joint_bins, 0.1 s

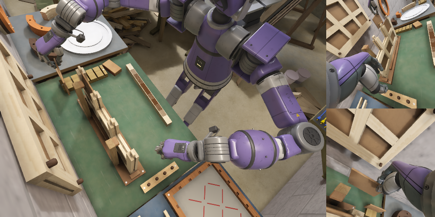R joints 91 61 -61 98 53 -82 47, 561 -348 337, 1 -7 -100, 96 -27 3, 1, tips 15 39 125, 24 55 126, 6 55 126, -10 42 56. L joints 86 67 -73 110 96 -56 -22, 453 203 252, 0 0 -100, -51 86 0, 44, tips 15 -17 124, 24 -76 125, 7 -76 125, -10 -40 66. Torso joints 497. Base. Camera 689 253 927, -45 -26 -85, -70 70 15

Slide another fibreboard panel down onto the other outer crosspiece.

133 118 126 128 125 123 131 0 128 128 128 128 128 128 128 128 128 128 128 128 127 128 128 127 128 128 128 118 128 128 128 128 128 128 128 128 128 128 128 128 128 128 128 128
